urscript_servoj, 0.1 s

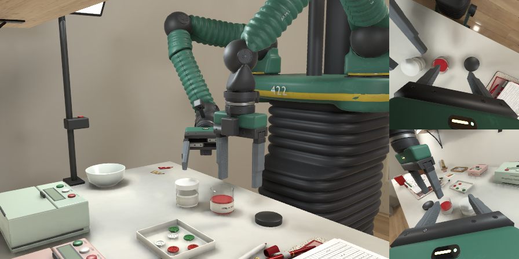R joints 23 73 30 120 137 54 -30, 530 30 96, 64 68 -34, 73 -69 0, 81. L joints 17 53 30 95 -37 42 39, 533 156 90, 1 0 -100, -14 99 0, 81. Torso joints 650. Camera 1106 721 341, -61 -77 -17, -78 63 -2
servoj([0.3953, 1.2804, 0.5258, 2.0992, 2.3992, 0.9451, -0.5212]) # right
rq_move(66) # right
servoj([0.2942, 0.9245, 0.5258, 1.6534, -0.6373, 0.7315, 0.6779]) # left
rq_move(68) # left
set_torso([0.650])

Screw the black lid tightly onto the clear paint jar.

servoj([0.3057, 1.3322, 0.5723, 2.1653, 2.6716, 1.1283, -0.6713]) # right
servoj([0.2880, 0.8978, 0.4526, 1.6812, -0.5617, 0.6913, 0.9973]) # left
